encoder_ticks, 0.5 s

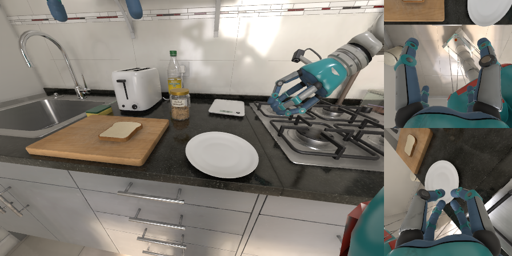R joints -30 47 40 135 -91 78 -21, 278 -425 141, 53 43 -73, -65 -34 -68, 20, tips 0 -17 123, 16 0 123, 0 16 123, -16 0 123. L joints 108 21 -67 89 -72 96 2, 351 -49 305, 0 0 -100, 0 -100 0, 126, tips 0 73 123, 73 0 123, 0 -73 123, -73 0 123. Torso joints 535. Camera 149 -55 255, 70 -52 -48, -60 -80 0
1701,2588,2505,3582,1012,2939,1805,20,0,-17,123,16,0,123,0,16,123,-16,0,123,3282,2288,1282,3057,1234,3140,2075,126,0,73,123,73,0,123,0,-73,123,-73,0,123,535

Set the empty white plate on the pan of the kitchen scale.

1650,2479,2510,3579,1040,2898,1450,20,0,-17,123,17,0,123,0,17,123,-17,0,123,3282,2288,1282,3057,1234,3140,2075,126,0,73,123,73,0,123,0,-73,123,-73,0,123,535
